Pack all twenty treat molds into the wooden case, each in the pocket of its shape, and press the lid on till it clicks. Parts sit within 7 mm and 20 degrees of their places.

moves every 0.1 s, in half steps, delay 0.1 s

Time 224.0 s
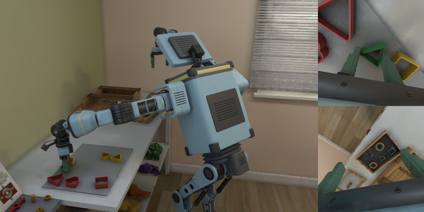C520 R502609739499600500422500437110e565591765 L385701573500600500461500592042e459625568

L514442529e520492485
L530452559500502500500
L542468581500504500500
L547486590
L549494595501504497500
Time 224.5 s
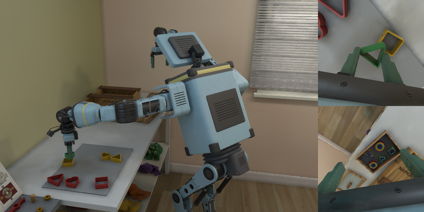C520 R502609739499600500422500437110e565591764 L390688584499600499463500593042e464622564

L551498595
L551500595502504499500e498502501
L551502597e491508505
L549502597502504499500e483508512
L549500595e475510519
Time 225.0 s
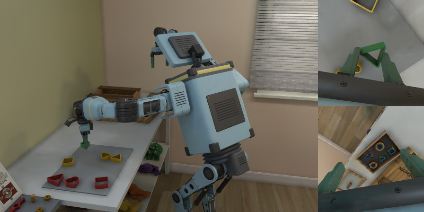C520 R502609739499600500422500437110e565590764 L404687611500600500466500594042e464621564

L551500595499504498500e470514523
L551500597500504500500
L549502595502504499500
L549500595
L551500595500502500500
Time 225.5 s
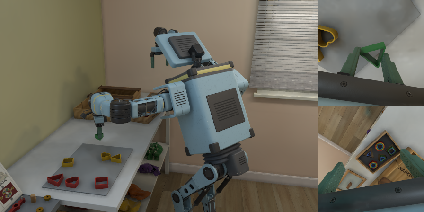C520 R502609739499600500422500437110e565591765 L417687637500600500469500595042e455625571

L551500595500504500500
L551500595
L549500595501504497500
L551500597
L549500595500504500500e457534592
